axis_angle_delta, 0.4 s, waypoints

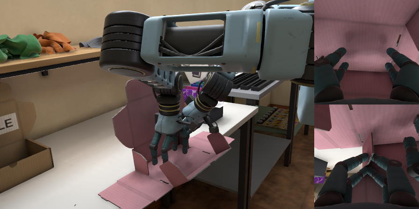R 488 -66 68, 62 -12 -77, 19 98 1, 0, tips 18 -2 128, 19 10 132, -19 6 130, -19 -3 130. L 447 64 42, 2 0 -100, -1 100 0, 82, tips 19 49 131, 19 -50 131, -19 -50 131, -19 51 131. Base. Camera 9 653 428, 60 -74 -30, -79 -62 -5

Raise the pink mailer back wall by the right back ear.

right position: 0.3 -0.3 -1.0; rotation: -0.39 0.87 0.29 0.6; thumb: 0.1 2.0 -1.2; index: 0.0 -3.8 -2.8; middle: 0.0 -3.3 -2.5; ring: 0.0 3.3 -2.6
left position: 0.0 0.2 2.9; rotation: 0.05 0.99 0.16 1.0; gripper: 4.6; thumb: 0.0 -2.0 0.0; index: 0.0 1.9 0.0; middle: 0.0 1.7 0.0; ring: 0.0 -1.9 0.0
base: 0.0 0.0 0.0
